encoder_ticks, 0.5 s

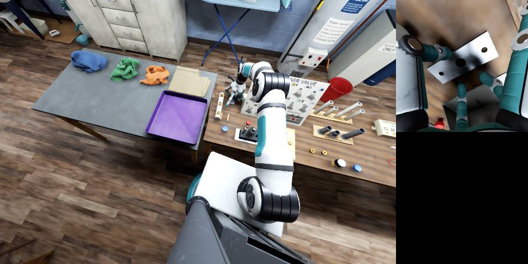R joints -17 70 58 1 51 101, 718 205 826, 0 2 -100, 9 -100 -2, 62, tips 0 -39 141, 112 -36 130, 23 32 141, -23 31 141, -113 -37 129. Torso joints 752. Base. Camera -2 211 1674, 37 15 -92, 38 -93 0
1855,2847,2712,2061,2628,3197,62,0,-39,141,112,-36,130,23,32,141,-23,31,141,-113,-37,129,752,0,0,2048

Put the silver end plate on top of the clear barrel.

1855,2872,2692,2064,2624,3226,62,0,-38,140,114,-37,128,23,32,141,-23,31,141,-113,-37,129,752,0,0,2048
